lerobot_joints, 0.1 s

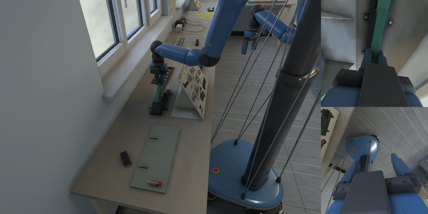R joints 8 -26 137 0 -111 -8, 261 -240 996, 0 0 -100, 0 -100 0, 94. L joints 13 8 84 1 -92 117, 477 303 877, 0 -1 -100, 76 65 -1, 22. Torso joints 818. Base. Camera -397 892 1501, 66 -44 -61, -59 -81 -6
{"right_j1.pos": 7.7, "right_j2.pos": -26.4, "right_j3.pos": 137.2, "right_j4.pos": 0.0, "right_j5.pos": -110.8, "right_j6.pos": -7.7, "right_grip.pos": 100, "left_j1.pos": 12.9, "left_j2.pos": 8.2, "left_j3.pos": 83.6, "left_j4.pos": 0.8, "left_j5.pos": -91.8, "left_j6.pos": 117.4, "left_grip.pos": 23, "t1.pos": 818.3, "forward.pos": 0.0, "left.pos": 0.0, "turn_left.pos": 0.0}

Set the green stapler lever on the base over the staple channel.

{"right_j1.pos": 7.8, "right_j2.pos": -26.5, "right_j3.pos": 137.2, "right_j4.pos": 0.0, "right_j5.pos": -110.7, "right_j6.pos": -7.8, "right_grip.pos": 100, "left_j1.pos": 12.8, "left_j2.pos": 8.0, "left_j3.pos": 83.2, "left_j4.pos": 0.8, "left_j5.pos": -91.1, "left_j6.pos": 117.4, "left_grip.pos": 10, "t1.pos": 818.4, "forward.pos": 0.1, "left.pos": 0.0, "turn_left.pos": 0.0}
